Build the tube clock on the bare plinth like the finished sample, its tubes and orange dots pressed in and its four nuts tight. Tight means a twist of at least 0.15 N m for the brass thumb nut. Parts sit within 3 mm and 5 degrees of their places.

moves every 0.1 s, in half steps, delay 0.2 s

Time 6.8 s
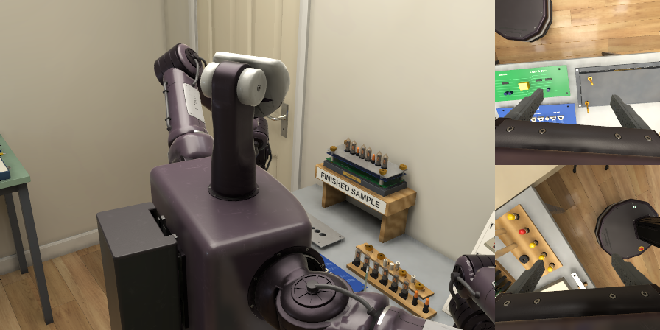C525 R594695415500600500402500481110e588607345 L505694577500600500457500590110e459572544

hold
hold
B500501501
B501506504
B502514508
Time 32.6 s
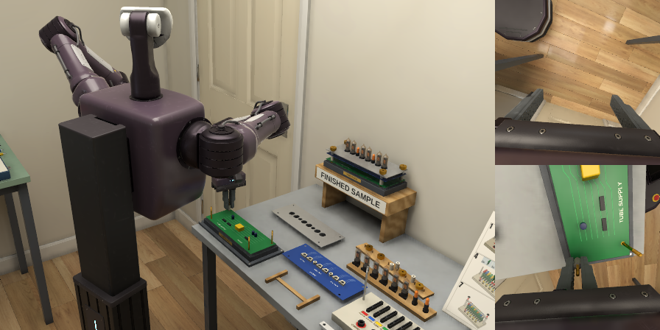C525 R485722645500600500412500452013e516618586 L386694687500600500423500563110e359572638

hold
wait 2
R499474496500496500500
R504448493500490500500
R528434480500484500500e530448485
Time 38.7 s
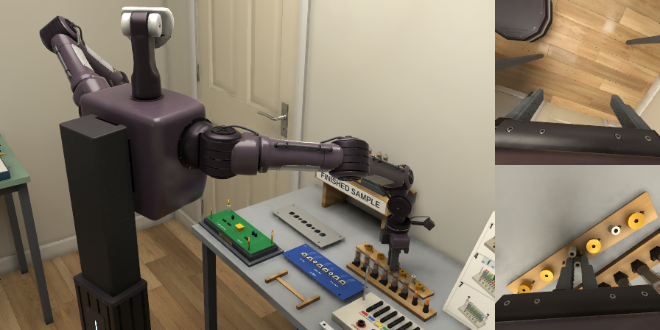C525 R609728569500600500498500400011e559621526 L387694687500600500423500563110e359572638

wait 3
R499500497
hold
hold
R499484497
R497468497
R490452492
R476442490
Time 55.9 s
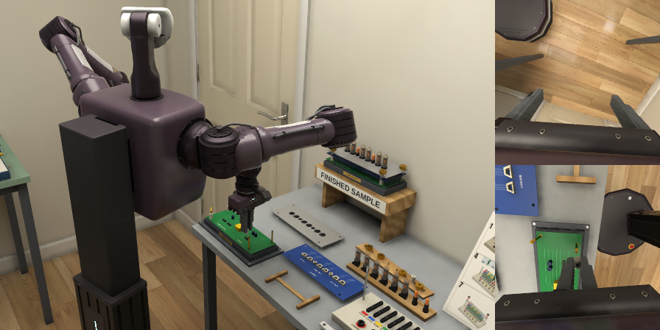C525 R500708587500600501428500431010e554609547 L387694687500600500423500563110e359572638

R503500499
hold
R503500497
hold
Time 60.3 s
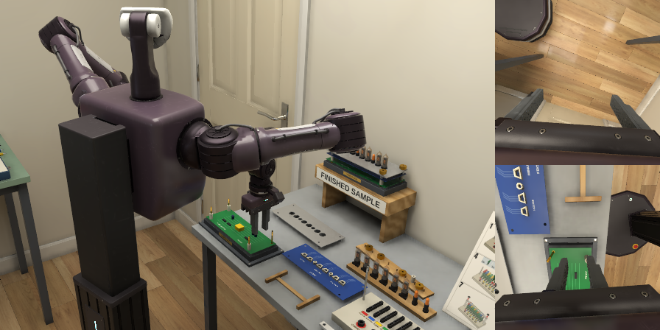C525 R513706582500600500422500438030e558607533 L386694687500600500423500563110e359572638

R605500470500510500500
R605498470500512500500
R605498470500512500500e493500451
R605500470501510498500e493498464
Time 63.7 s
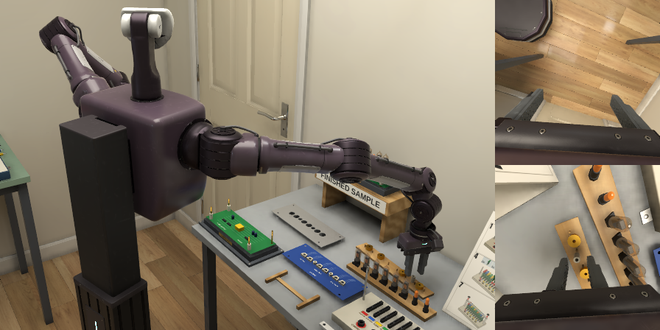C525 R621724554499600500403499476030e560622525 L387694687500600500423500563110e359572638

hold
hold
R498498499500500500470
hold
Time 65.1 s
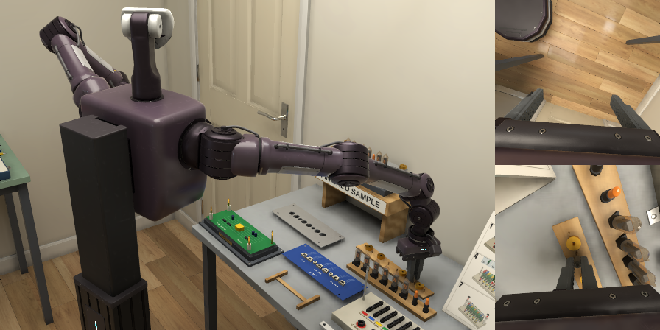C525 R621727555500600500403500476011e559623525 L387694687500600500423500563110e359572638

R463434511
R433438524
R411456533
R400478540
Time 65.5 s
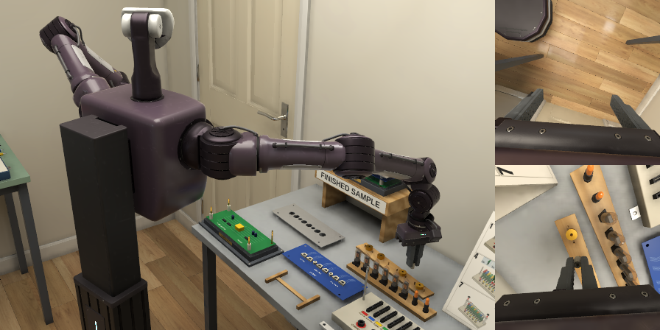C525 R618715556500600500403500476011e560615517 L387694687500600500423500563110e359572638

R397490543
R397494541
R398492540e499494497
R398492540
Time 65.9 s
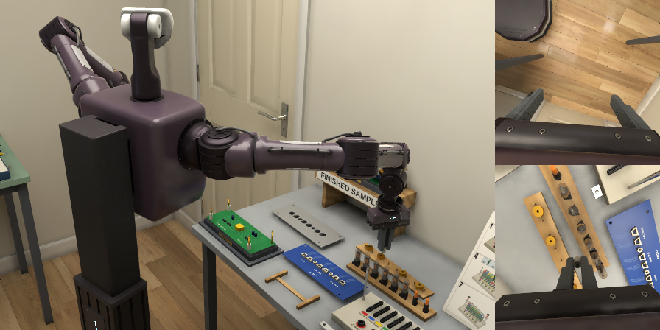C525 R597708564501600500403501476011e559611506 L386694687500600500423500563110e359572638

R397492541
R396494539
R397492541
R399492542e505496542
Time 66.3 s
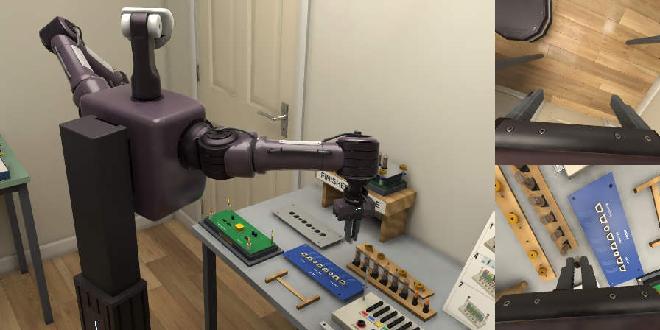C525 R574707573500600500403500476011e559611506 L387694687500600500423500563110e359572638

R400492540e504494550
R400492540e502496558
R398492540e501498566
R398492540e496496575
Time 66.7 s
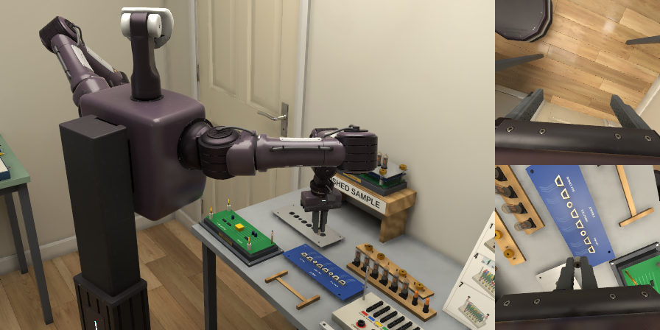C525 R552705583500600500403500476011e560610514 L387694687500600500423500563110e359572638

R398496540e488484587
R406502536e485492583
R434514526e487506563
R465532511e491514539
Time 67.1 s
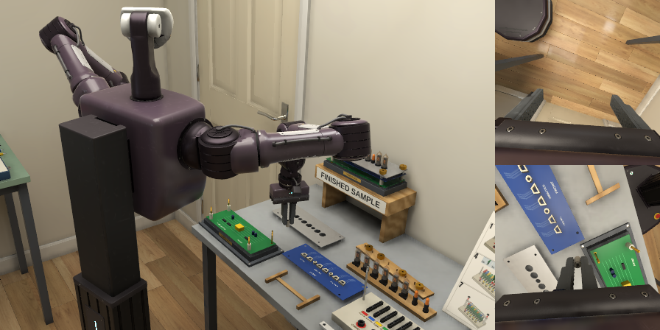C525 R529704592500600500403500476011e559608530 L386695687500600500423500563110e359573638

R489526501e497510516
R499506497e498504506
R501498498e499504502
hold
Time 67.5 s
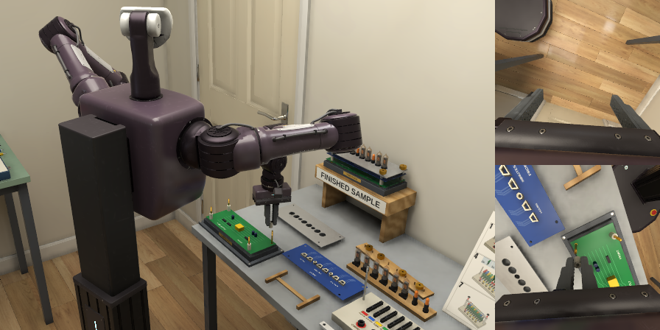C525 R519709596500600500403500476011e557610540 L386694687500600500423500563110e359572638

hold
hold
hold
R501500496
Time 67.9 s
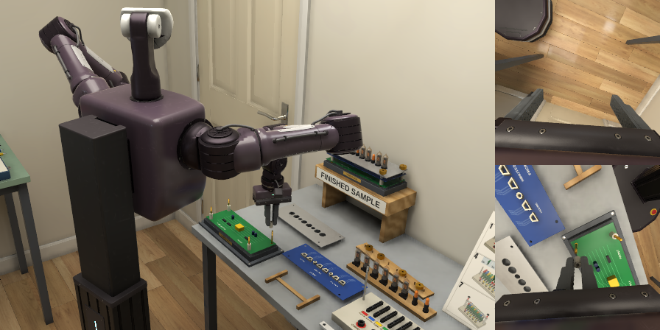C525 R519708596500600500403500476011e557610540 L386694687500600500423500563110e359572638

R504500495
hold
hold
hold
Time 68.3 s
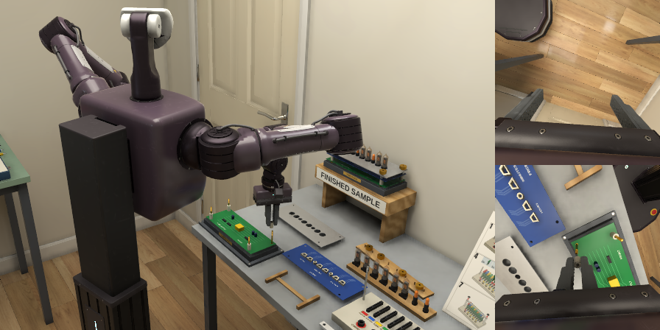C525 R520709596500600500403500476011e557610539 L386694687500600500423500563110e359572638

R503500492
R504500487
R504502487
R503502491
R501504492
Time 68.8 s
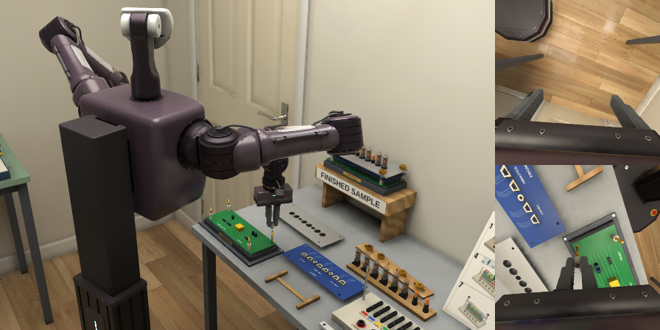C525 R520709595500600500403500476011e557610538 L386694687500600500423500563110e359572638

R499506496
R501508498
R501510498
hold
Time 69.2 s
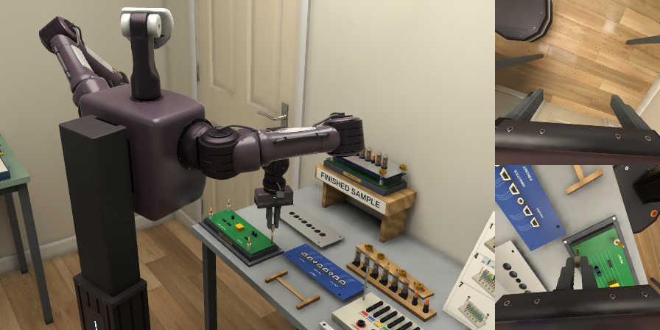C525 R520710594500600500403500476011e558611537 L386694687500600500423500563110e359572638

hold
hold
R501514496
R501532496
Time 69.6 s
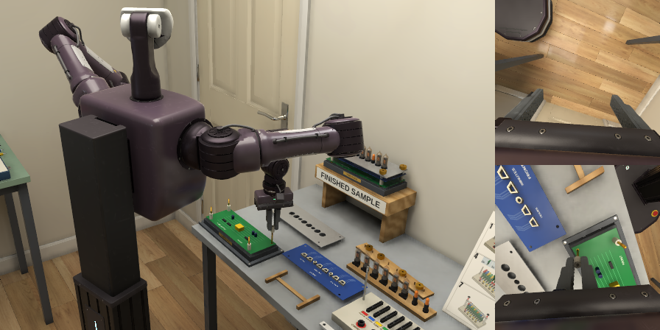C525 R520711594500600500403500476011e558612538 L386694687500600500423500563110e359572638

R501540496
R501540496
R501536496
R501522496
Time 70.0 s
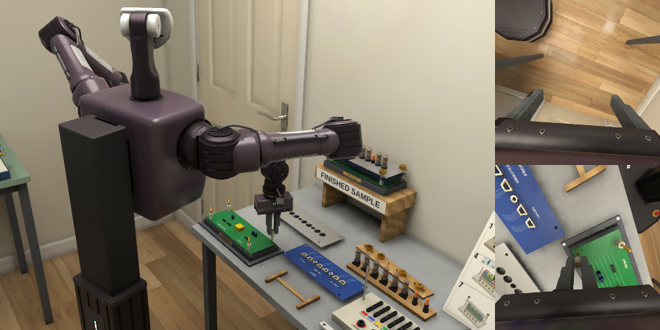C525 R520716594500600500403500476011e557615538 L386694687500600500423500563110e359572638

R501510496
hold
hold
R501500496500500500520
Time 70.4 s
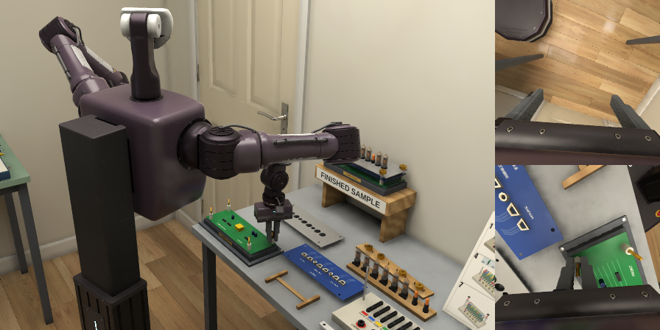C525 R520722594500600500403500476010e557618540 L386694687500600500423500563110e359572638

hold
hold
hold
hold
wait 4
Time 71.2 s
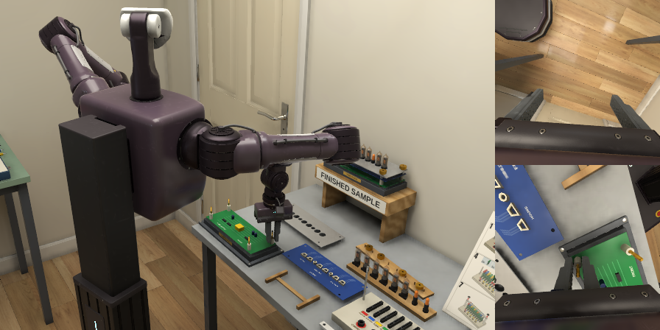C525 R521722594500600500403500476022e557618539 L386694687500600500423500563110e359572638

R498498499
hold
hold
hold
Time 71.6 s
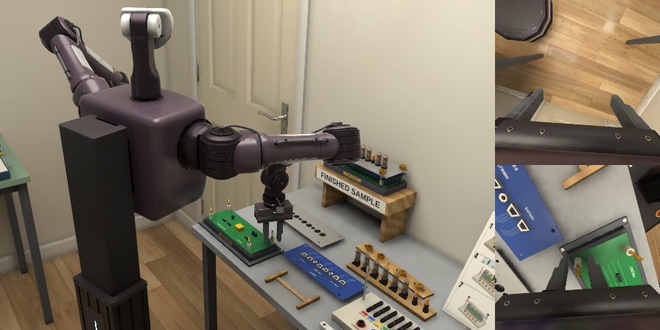C525 R521722594500600500403500476030e557618540 L386694687500600500423500563110e359572638

R501472498e503478499
R504446493500498500515
R525440477500492500500
R549452455500486500529
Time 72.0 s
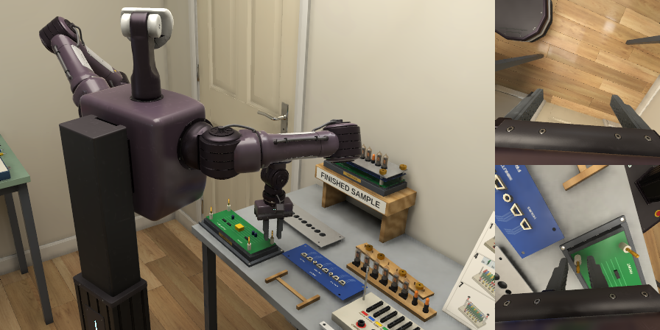C525 R521718594500600500403500476030e557616539 L387694687500600500423500563110e359572638

R567476438500482500500
R576500431500482500528
R581510430500484500500e502496414
R581510428500484500514
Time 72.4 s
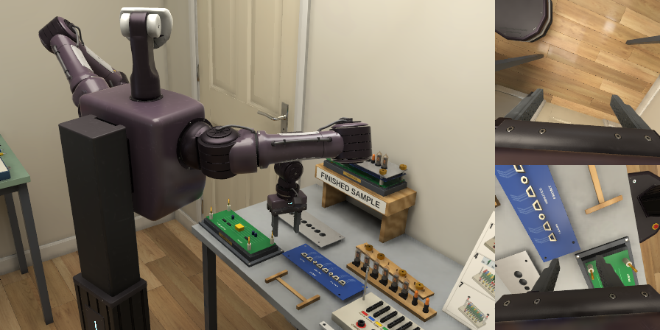C525 R532710584500600500406500465066e560610525 L386694687500600500423500563110e359572638

R579510429500482500500
R579512429500482500515
R579514429501484498500
R573520434501484498508
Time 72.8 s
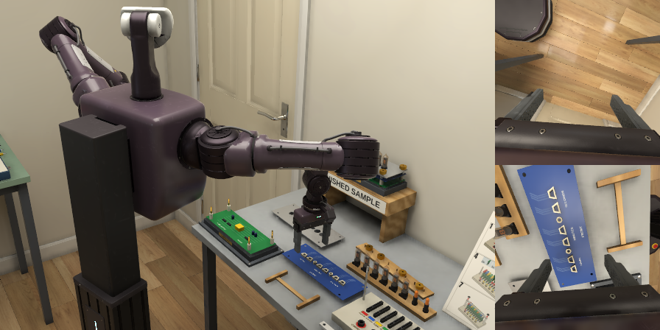C525 R550713569499600500412500453093e559610505 L386694687500600500423500563110e359572638

R549530453500486500500
R525536475498490499500
R509524492499494497500
hold
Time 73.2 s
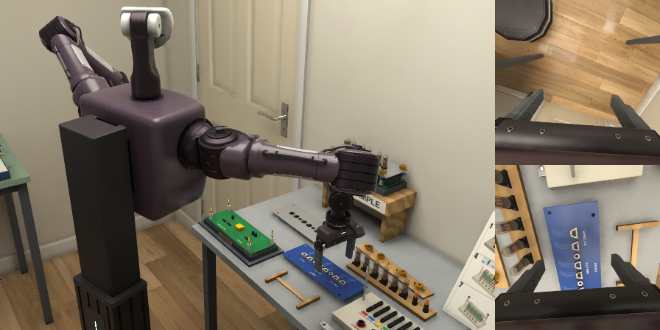C525 R564719557499600501417500444108e556613492 L387694686500600500423500563110e359572638

hold
R499498497
R501502498
R500516500
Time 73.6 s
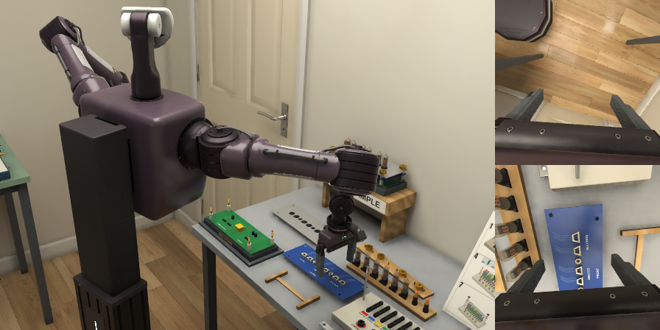C525 R564721556500600500418500442108e556613493 L386694687500600500423500563110e359572638

R498530499
R498532499
R498528499e502516511
R499524497e502516507
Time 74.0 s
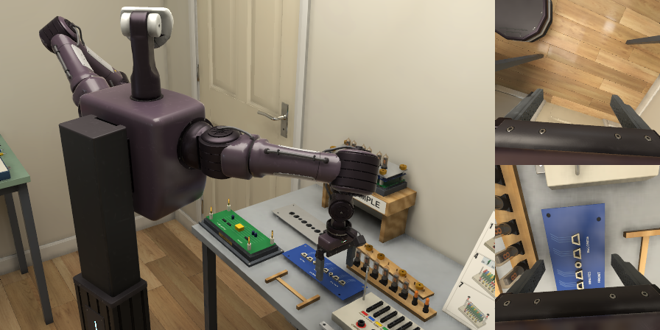C525 R564725556500600500418500443108e557614495 L387694687500600500423500563110e359572638

R499518497e502512507
R498510499e501506503
R498504499
hold
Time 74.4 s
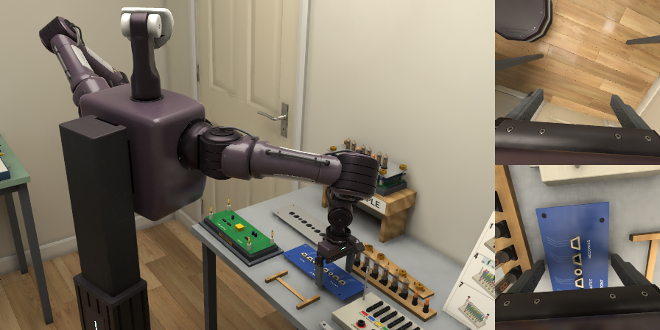C525 R564730557500600500418500443108e557617496 L387694687500600500423500563110e359572638

hold
R499500497500500500480
hold
hold
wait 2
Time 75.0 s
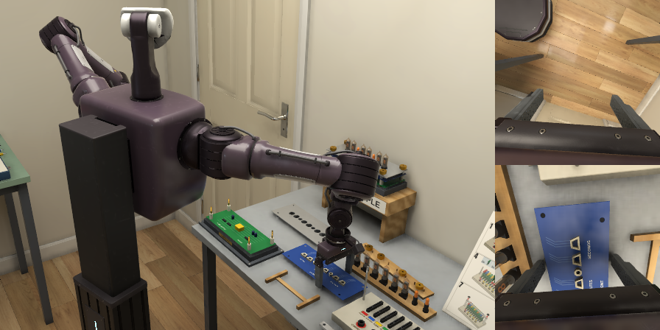C525 R564731557500600500418500443108e557618496 L387694687500600500423500563110e359572638

hold
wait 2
R500472500
R497442501
R487420506
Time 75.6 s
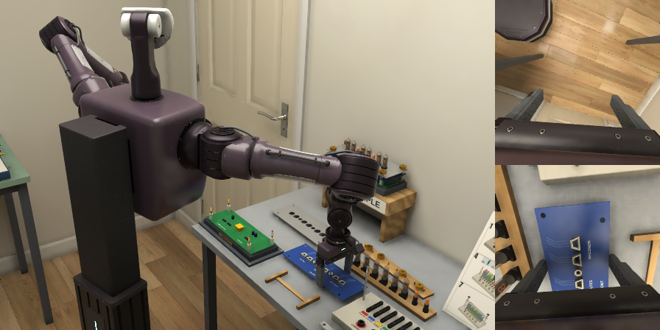C525 R564731557500600500418500443099e557618496 L387694687500600500423500563110e359572638

R473412518
R447430537
R425460555
R415482564e520490572
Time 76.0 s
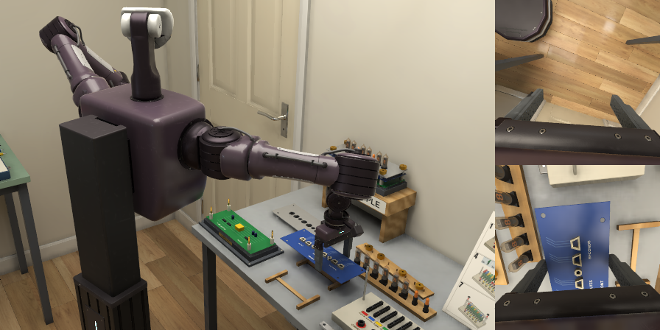C525 R561715559501600500418501443099e556614492 L387694687500600500423500563110e359572638

R413490566e519490582 Le503498505
R413494566e514496591
R411494563e509504592
R411492563e502504600
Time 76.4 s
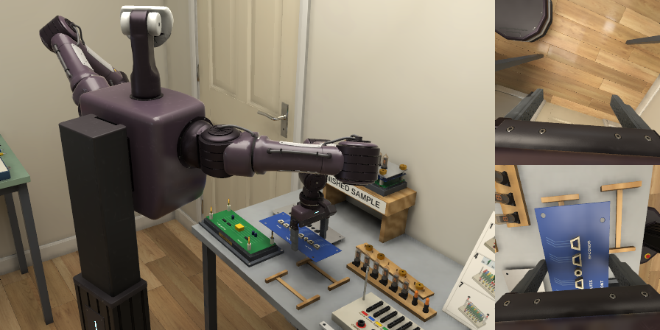C525 R544709572501600500418500443099e559612506 L387694687500600500423500563110e359572638

R413492564e493500603 Le503498505
R413494564e486498605
R413496564501500503500e474484609
R415496564e464486608
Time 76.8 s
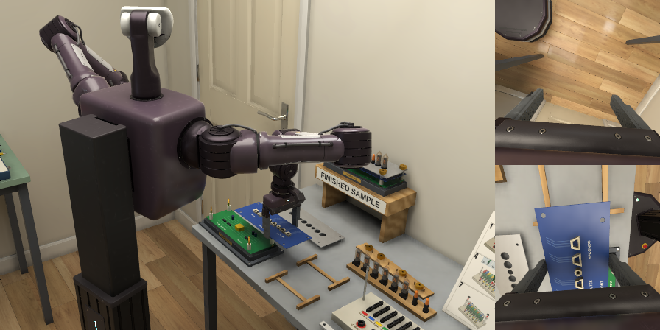C525 R524708587501600500418500443099e560613528 L386694687500600500423500563110e359572638

R419500559e459504598
R442516540e466514569
R470530520e481520538
R490524505502500501500
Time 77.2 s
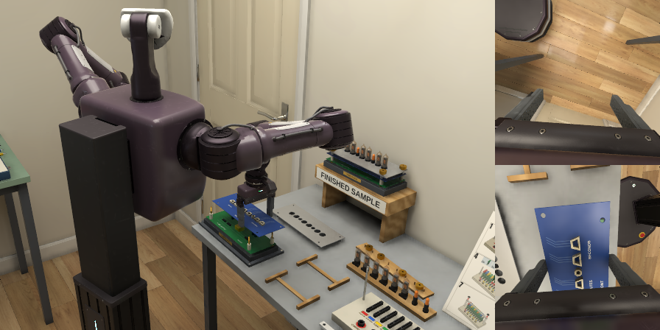C525 R505708601500600500418500443099e552611552 L386694687500600500423500563110e359572637

hold
hold
R501498498
hold
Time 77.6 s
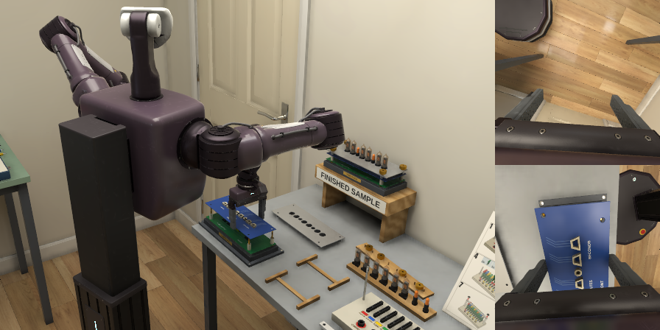C525 R501712604500600500418500443099e549614557 L387694687500600500423500563110e359572638

R501502496
R504506495501500498500
R503510497
R501508498
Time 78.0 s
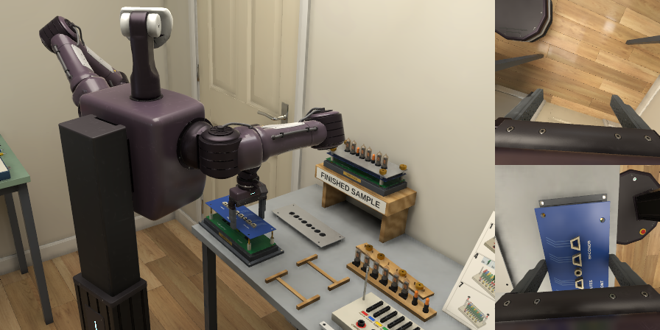C525 R501713604500600500418500443099e549614557 L386694687500600500423500563110e359572638

R499504496
hold
hold
hold
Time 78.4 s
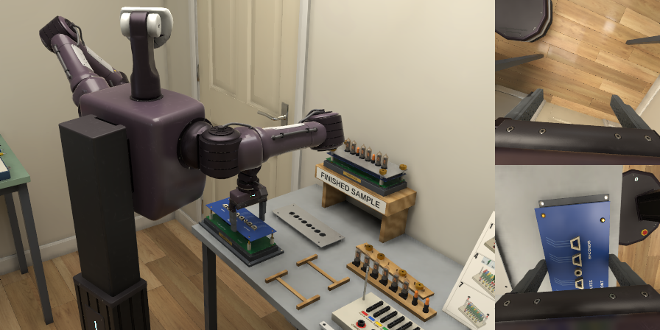C525 R501715604501600500418501443099e549615557 L386694687500600500423500563110e359572638

R501514498
R501528498
R501526496
R501518498
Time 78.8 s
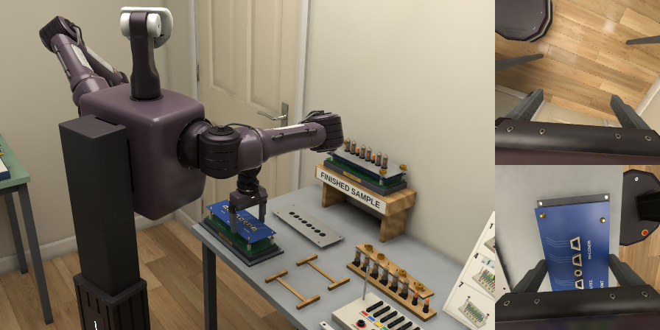C525 R501717604501600500418500443099e549616557 L386694687500600500423500563110e359572638

R501518496
hold
hold
R499502496
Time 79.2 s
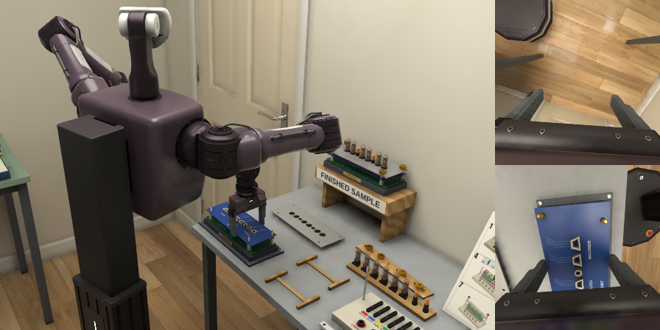C525 R501718604503600502418504443099e548618558 L386694686500600500423500563110e359572638

R499490496
R501488496
hold
hold
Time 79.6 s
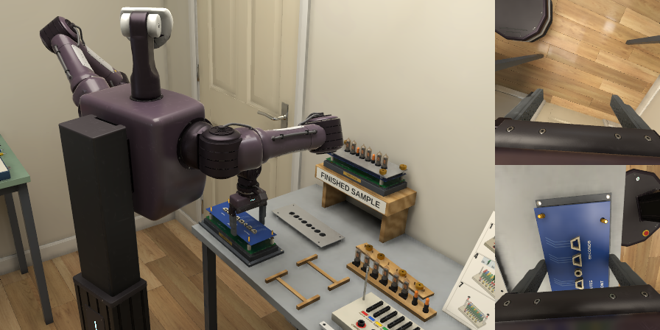C525 R501718604501600500418500442099e549618557 L387695687500600500423500563110e359572638

R499496497502500501500
hold
R501500498
R499508497499500502500
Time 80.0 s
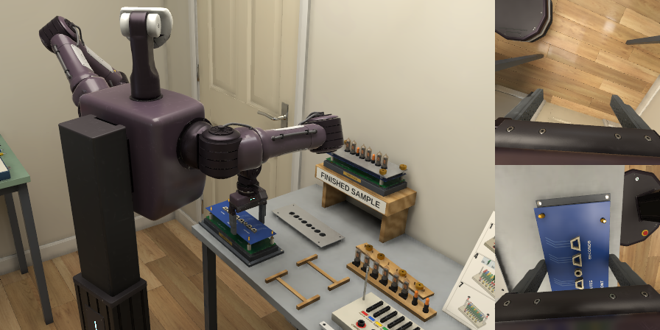C525 R501717604501600500418501442099e549617557 L386694687500600500423500563110e359572638

R499516497499500504500
R499516497
R499514497
hold
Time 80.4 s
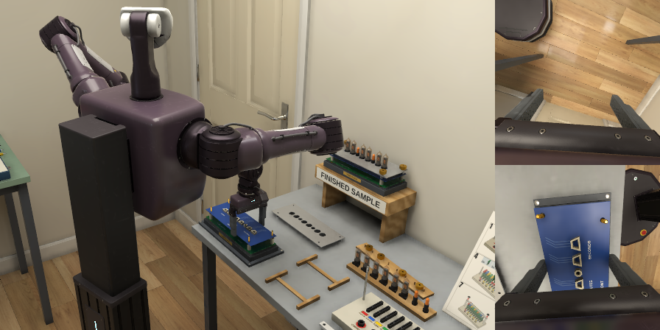C525 R501719604499600499418499442099e549618557 L386694687500600500423500563110e359572638

hold
hold
R501500498500500500511
hold
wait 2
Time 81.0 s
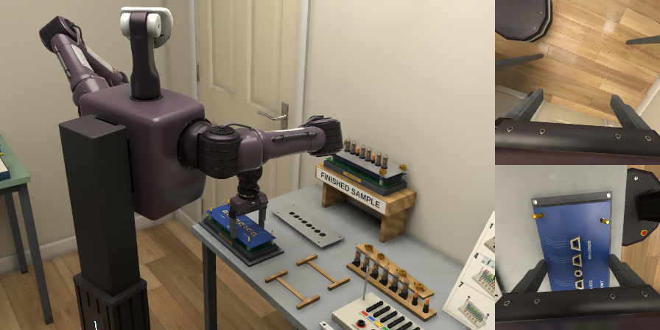C525 R501721604499600499418499442099e549620557 L386694687500600500423500563110e359572638

hold
hold
hold
hold
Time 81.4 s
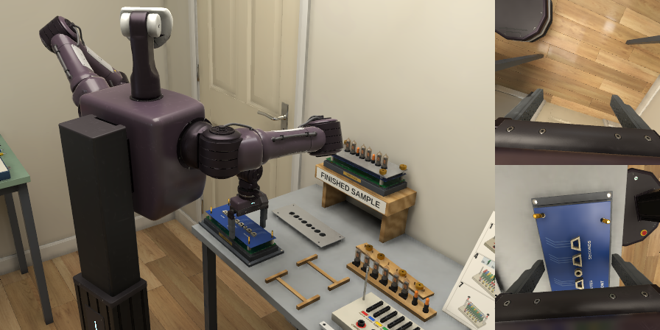C525 R501721604499600499418499442110e549620557 L386694687500600500423500563110e359572638

R504476499
R515458505
R544462521e506468494
R571476534500502500500
R587490544
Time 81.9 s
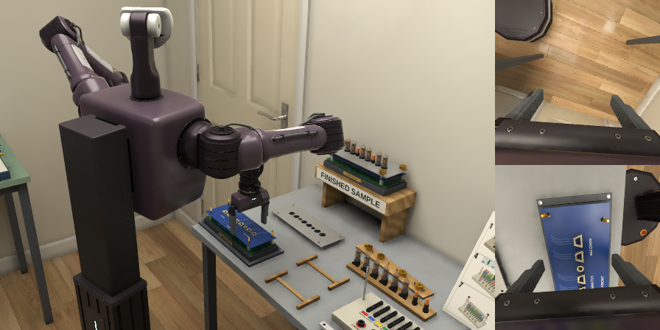C525 R503716605499600500418499442110e550617556 L386694687500600500423500563110e359572638

R590500545
R588502545
R587502544501502498500
R587502544e485496525
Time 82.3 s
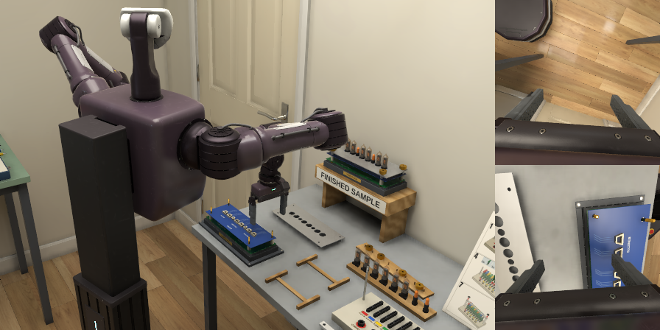C525 R520714614499600499418499443110e551614554 L387694687500600500423500563110e359572638

R587502544503502499500
R588504545
R581512540
R554524527501502498500
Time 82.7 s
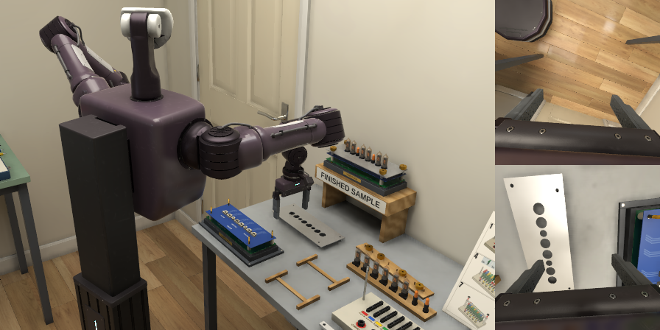C525 R539714625499600500417499444110e549613558 L386694687500600500423500563110e359572638

R526532511
R508522501
R501506496
hold
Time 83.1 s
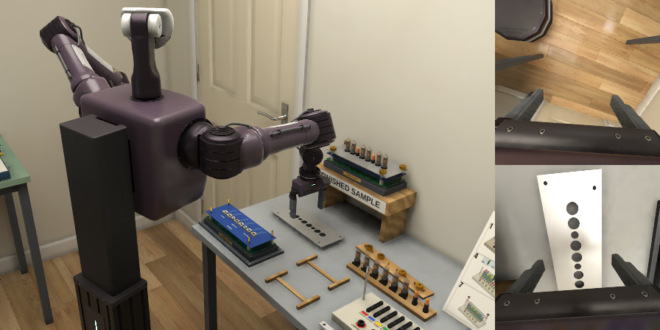C525 R552720632499600500417499445110e544618564 L387694687500600500423500563110e359572638

hold
R499516497
R499532496
R499534496
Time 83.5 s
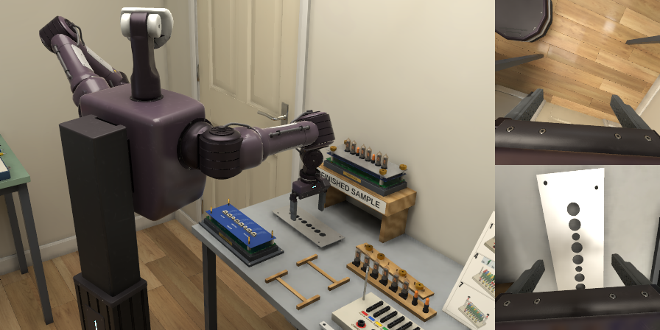C525 R552720631500600500417500445110e544618564 L386694687500600500423500563110e359572637

R501528496
R499524496
R499518497
R499510497
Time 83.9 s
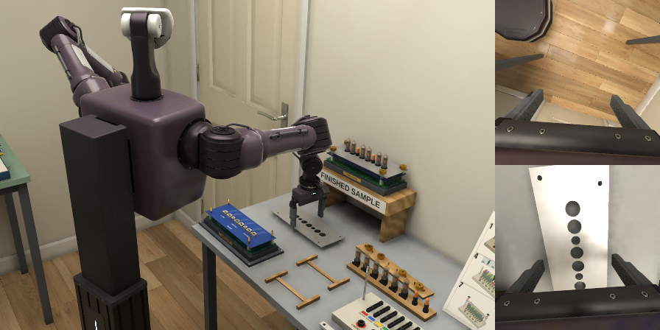C525 R552728631500600500417500445110e542623566 L386694687500600500423500563110e359572638

R501504496
hold
R499498496
R499498497500500500482
